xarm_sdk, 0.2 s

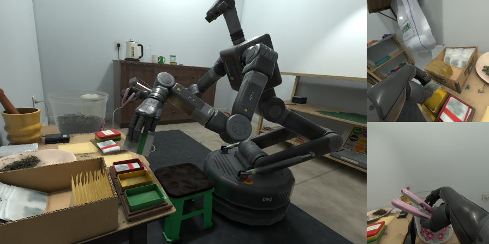R 752 -177 161, 44 79 -42, 78 -11 61, 36, tips 14 20 124, 24 72 126, 6 70 125, -10 41 61, -22 40 55. L 617 450 152, 28 21 -94, -12 -96 -25, 2, tips 15 -39 123, 24 -56 125, 6 -56 125, -10 -41 59, -22 -41 54. Base. Camera 538 1031 379, -11 -95 -28, -99 9 8
right.set_servo_cartesian([751.6, -177.5, 160.9, 124.6, -42.1, 126.4])
right.set_gripper_position(318)
right.move_thumb(14.0, 20.0, 124.4)
right.move_index(23.7, 71.6, 125.5)
right.move_middle(6.1, 70.2, 125.3)
right.move_ring(-9.7, 41.1, 61.0)
right.move_little(-21.7, 40.4, 55.4)
left.set_servo_cartesian([616.6, 449.7, 151.7, -165.1, -14.0, -10.9])
left.set_gripper_position(16)
left.move_thumb(15.3, -39.2, 123.5)
left.move_index(23.8, -56.2, 124.7)
left.move_middle(6.3, -55.7, 124.6)
left.move_ring(-9.8, -41.3, 59.2)
left.move_little(-21.7, -40.7, 53.8)
base.move(0.0, 0.0, 0.0)

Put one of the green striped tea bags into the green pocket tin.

right.set_servo_cartesian([751.1, -177.6, 161.3, 124.6, -42.0, 126.4])
right.set_gripper_position(189)
right.move_thumb(14.7, 25.1, 124.2)
right.move_index(23.6, 70.0, 125.3)
right.move_middle(5.8, 68.0, 124.5)
right.move_ring(-9.7, 41.2, 61.3)
right.move_little(-21.3, 39.9, 55.7)
left.set_servo_cartesian([610.6, 481.5, 148.2, -164.1, -10.3, -2.2])
left.set_gripper_position(0)
left.move_thumb(15.9, -42.2, 122.6)
left.move_index(23.3, -55.2, 124.7)
left.move_middle(6.1, -54.5, 124.2)
left.move_ring(-9.9, -41.3, 59.5)
left.move_little(-21.4, -40.5, 54.0)
